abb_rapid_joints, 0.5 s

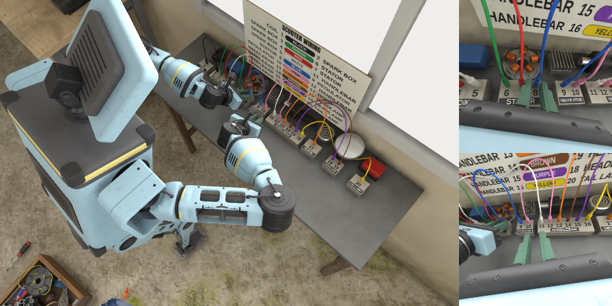R joints 110 56 -112 129 20 -60 88, 516 -204 122, 76 15 -63, 19 -98 1, 18. L joints 96 4 -103 81 23 -65 88, 602 -67 49, 75 -14 -64, -19 -98 -2, 18. Torso joints 450. Base. Camera 79 -636 1189, 23 35 -91, 70 -71 -10
T_ROB_R: MoveAbsJ [109.8,55.7,-111.6,129.4,20.1,-60.5,87.8], vmax, fine, tool0;
T_ROB_R: g_MoveTo 17.6;
T_ROB_L: MoveAbsJ [95.7,4.1,-102.5,81.2,23.5,-65.4,88.4], vmax, fine, tool0;
T_ROB_L: g_MoveTo 17.6;
Set_torso [450.3];
Set_base [0.0,0.0,0.0];

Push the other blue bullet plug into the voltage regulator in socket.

T_ROB_L: MoveAbsJ [97.6,7.7,-100.6,94.4,23.9,-74.8,90.2], vmax, fine, tool0;
Set_base [0.0,-0.2,0.0];
